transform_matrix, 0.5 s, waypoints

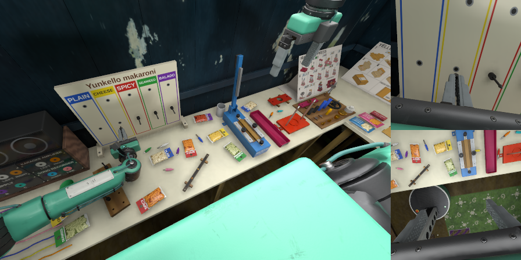R 394 -442 520, 0 0 -100, 1 -100 0, 110. L 695 81 163, 100 0 0, 0 -100 0, 4. Base. Camera 136 -23 746, 57 -28 -78, -43 -90 1
right matrix: 1.000 0.008 -0.003 0.394 0.008 -1.000 -0.003 -0.442 -0.003 0.003 -1.000 0.520; gripper: 0.110
left matrix: -0.002 0.002 1.000 0.695 0.001 -1.000 0.002 0.081 1.000 0.001 0.002 0.163; gripper: 0.004
base: 0.000 0.000 0.000

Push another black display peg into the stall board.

right matrix: 1.000 0.008 -0.004 0.394 0.008 -1.000 -0.003 -0.442 -0.004 0.003 -1.000 0.520
left matrix: -0.002 0.003 1.000 0.705 0.002 -1.000 0.003 0.080 1.000 0.002 0.002 0.163; gripper: 0.000
